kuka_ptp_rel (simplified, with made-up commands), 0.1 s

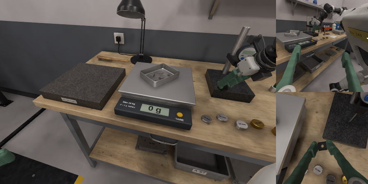R joints 76 117 -25 138 -69 1 -31, 423 -579 110, 48 -19 -86, -36 -93 1, 26. L joints 53 54 -2 142 -48 33 -104, 367 121 178, -9 -99 -7, -99 9 -6, 124. Torso joints 305. Camera 232 -43 407, 68 -39 -62, -49 -87 0

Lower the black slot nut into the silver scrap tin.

R: PTP_REL {A1 -4.83, A2 -0.28, A3 6.36, A4 -0.73, A5 -0.98, A6 1.16, A7 1.44}
R: GRIP(0.0)
L: PTP_REL {A1 -0.15, A2 0.06, A3 0.12, A4 0.03, A5 0.05, A6 0.06, A7 -0.02}
